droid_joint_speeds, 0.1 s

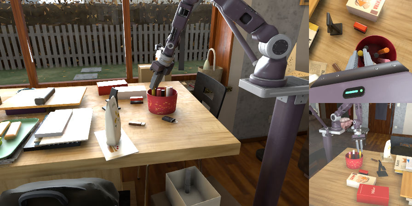R joints 16 48 -18 112 -1 -2 31, 488 -319 902, 26 -38 -89, -83 -56 0, 20. Camera 697 666 1211, -19 -91 -37, -98 21 -1

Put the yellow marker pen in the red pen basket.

[0.01, 0.08, 0.01, 0.00, 0.02, -0.08, 0.00, 1.00]
